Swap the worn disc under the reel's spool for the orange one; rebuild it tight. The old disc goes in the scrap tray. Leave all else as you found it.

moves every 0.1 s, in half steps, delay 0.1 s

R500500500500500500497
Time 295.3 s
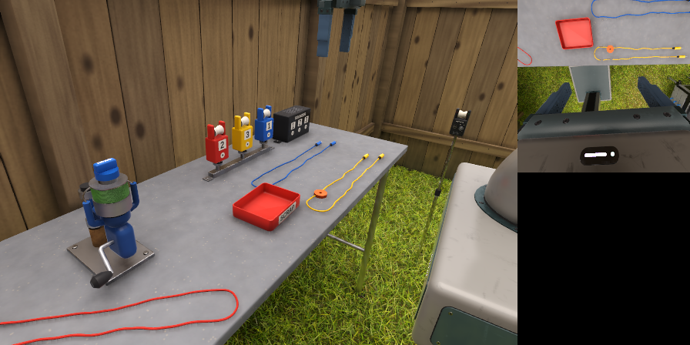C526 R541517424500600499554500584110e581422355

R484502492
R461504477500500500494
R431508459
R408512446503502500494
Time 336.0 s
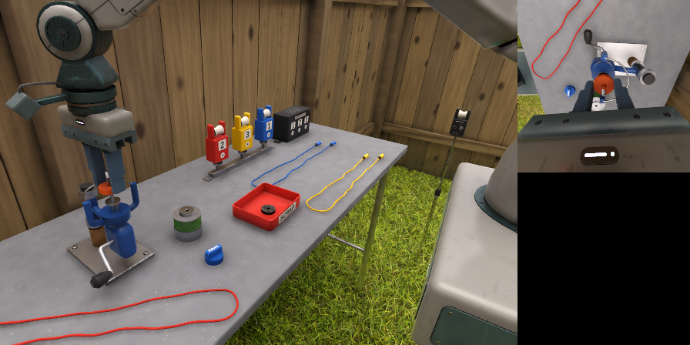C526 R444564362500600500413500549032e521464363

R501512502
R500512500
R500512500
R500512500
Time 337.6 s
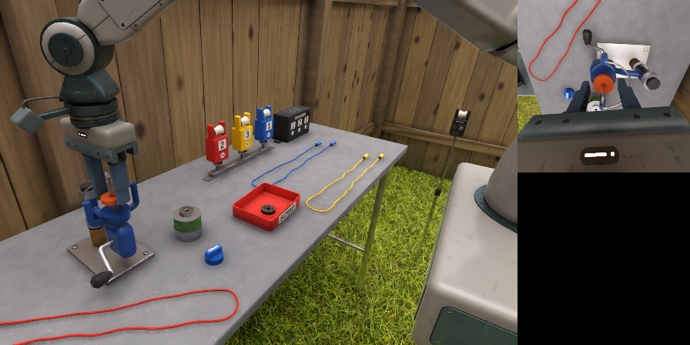C526 R444567362501600500413501549045e520466363

R504422505
R517440520
R536468536498500501509
R557496558
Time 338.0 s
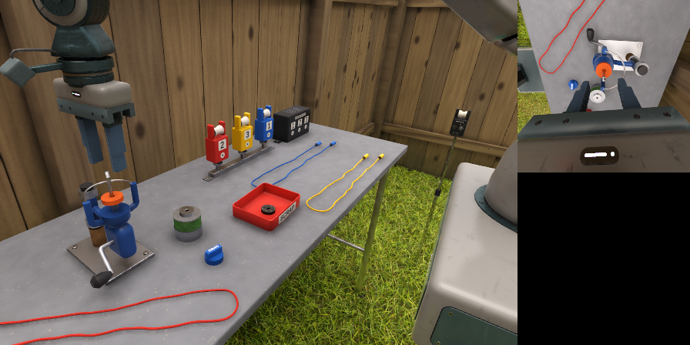C526 R445553363500600500413500549045e525459363

R570514573500500500508
R573542576
R568564569499500498507
R555588559
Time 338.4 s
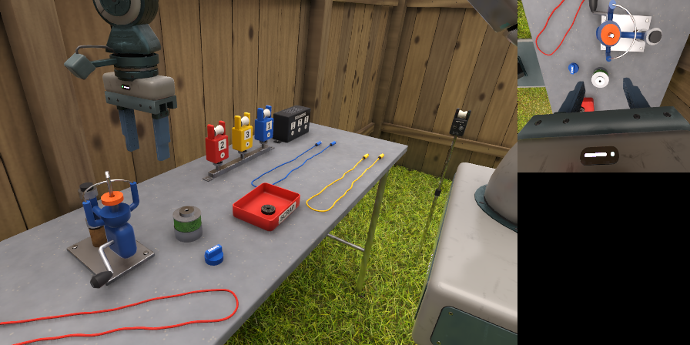C526 R458556377500600500413500549062e534453370

R543600545500500500505
R525604524
R511596509
R504574502
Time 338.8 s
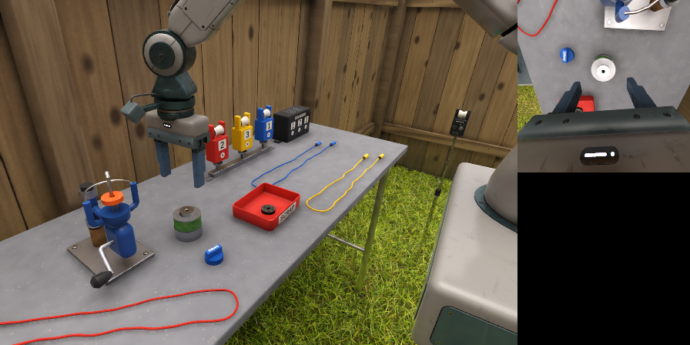C526 R467575386500600499413500549074e533459378

R501550502
R500524500
hold
hold
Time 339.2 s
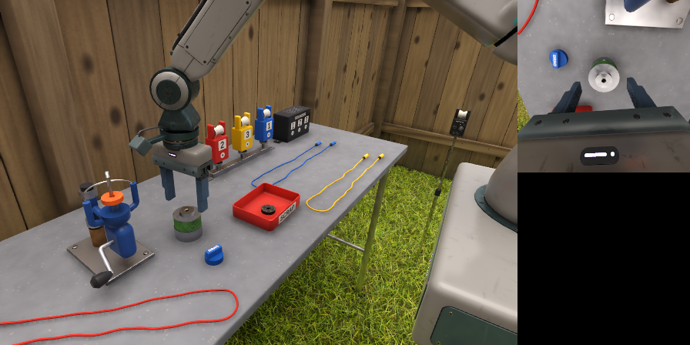C526 R468587386500600499413501549074e528466379

hold
hold
R498522501
R500542500502500499500
R501546502
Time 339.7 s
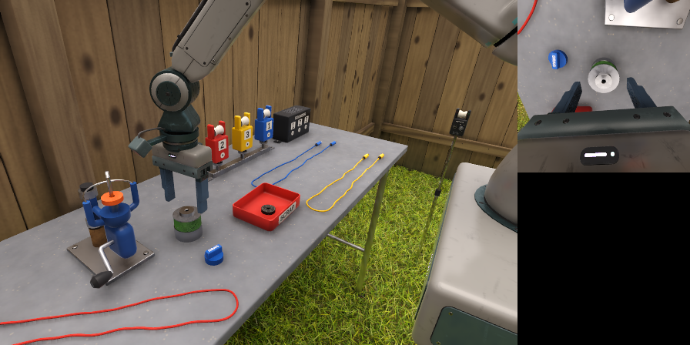C526 R468590386500600499413500549074e527468379

R500534500
hold
R500506500
hold
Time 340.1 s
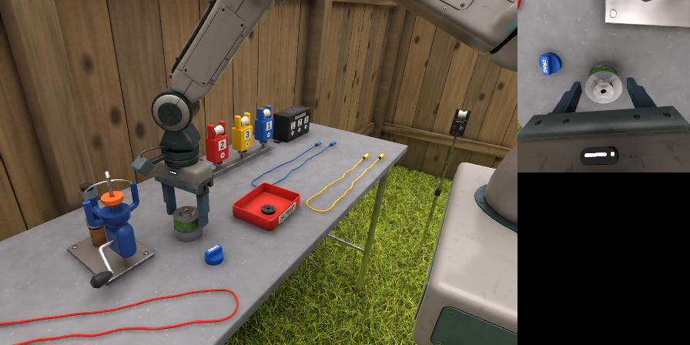C526 R468596387501600500413501549074e525471379

hold
R501500502500500500460
R500500500500500500460
R500500500500500500460
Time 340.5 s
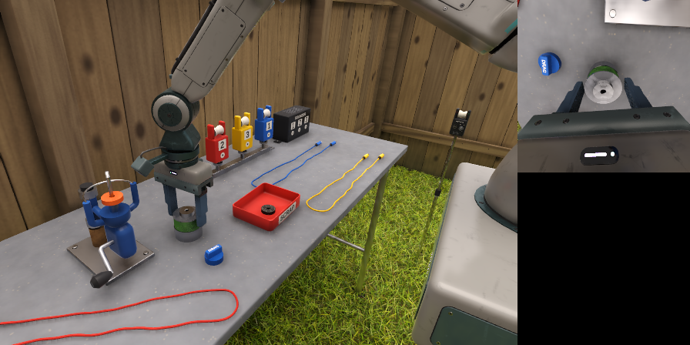C526 R468596387501600500413501549057e525471379

R500500500500500500490
R500492500500500500490
R500478500500500500490
R500456500
